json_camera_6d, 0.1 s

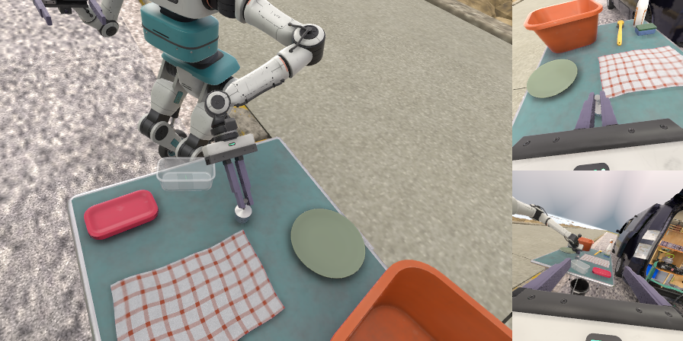R -515 -436 849, 57 71 -42, -78 29 -56, 128. L -28 82 764, 27 96 7, -87 28 -41, 13. Camera 708, 14 -65 -74
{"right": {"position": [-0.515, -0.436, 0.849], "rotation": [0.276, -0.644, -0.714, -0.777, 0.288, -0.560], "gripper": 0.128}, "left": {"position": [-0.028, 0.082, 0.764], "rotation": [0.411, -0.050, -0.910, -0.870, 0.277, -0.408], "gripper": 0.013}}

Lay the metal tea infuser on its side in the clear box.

{"right": {"position": [-0.515, -0.436, 0.849], "rotation": [0.276, -0.644, -0.714, -0.777, 0.288, -0.560], "gripper": 0.128}, "left": {"position": [-0.028, 0.080, 0.763], "rotation": [0.411, -0.049, -0.910, -0.870, 0.276, -0.408], "gripper": 0.008}}
